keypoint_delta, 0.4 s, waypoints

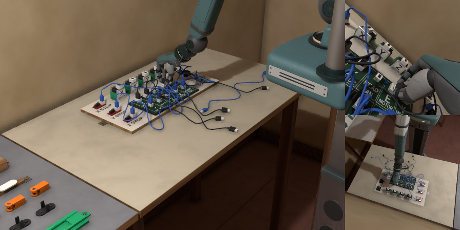R -37 816 1725, -11 99 11, -73 -16 67, 4, tips 15 33 124, 16 60 126, 6 45 62. Base. Camera 867, 0 49 87, 100 1 0

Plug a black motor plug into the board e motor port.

R486502508513499475521505470t502514495i502485494m500500501 B500500500
